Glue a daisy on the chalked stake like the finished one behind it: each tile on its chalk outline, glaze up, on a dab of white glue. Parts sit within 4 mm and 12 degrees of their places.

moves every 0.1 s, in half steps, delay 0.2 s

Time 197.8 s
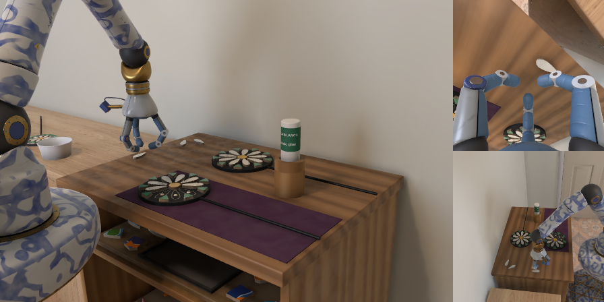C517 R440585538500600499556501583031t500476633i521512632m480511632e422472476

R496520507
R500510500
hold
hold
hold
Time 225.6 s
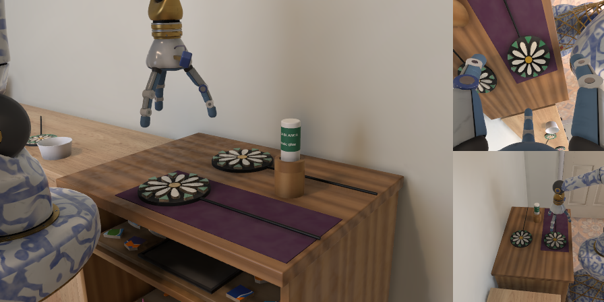C517 R471546478500600500400500505142t500418646i571541647m429541647e408456434

hold
hold
hold
hold
hold
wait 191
done
